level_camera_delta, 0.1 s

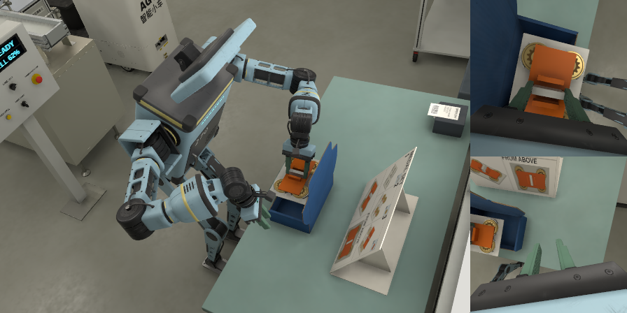R -94 1171 794, 35 94 -3, -8 0 -100, 30. L 21 1293 1079, -16 94 -30, -88 -1 47, 59. Base. Camera 1423, -12 73 67, 99 16 0

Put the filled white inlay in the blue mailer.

R499501501 L490494477500502499490
